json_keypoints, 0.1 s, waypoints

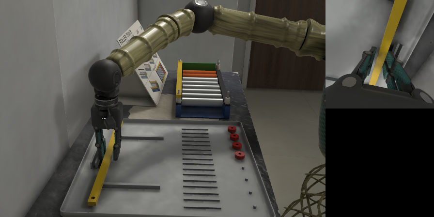R 862 97 797, 0 0 -100, 100 -6 0, 28. Base. Camera 720 989 1335, -1 -91 -41, -100 1 1
{"arm": {"points": [861.4, 97.2, 917.4, 837.6, 98.4, 797.3, 885.9, 95.7, 797.5]}, "base": [0.0, 0.0, 0.000]}

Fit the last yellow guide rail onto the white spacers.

{"arm": {"points": [861.8, 96.8, 917.5, 851.5, 97.6, 797.5, 871.9, 96.6, 797.5]}}
